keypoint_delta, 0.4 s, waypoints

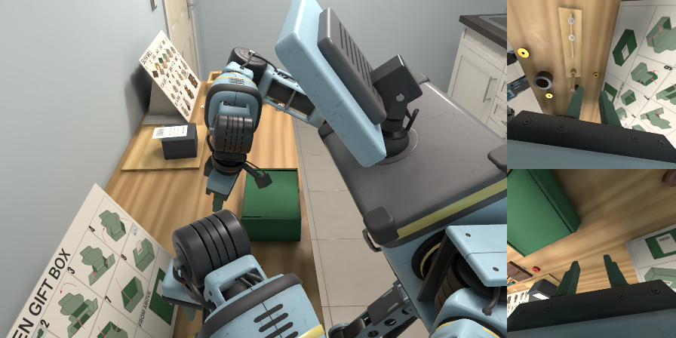R -94 558 715, -20 94 26, -31 19 -93, 44. L -96 522 384, -17 95 27, -97 -21 14, 28. Base. Camera 729, -2 56 83, 100 4 0

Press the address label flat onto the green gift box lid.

R416514603503464547512495555 L500499500 B500500500
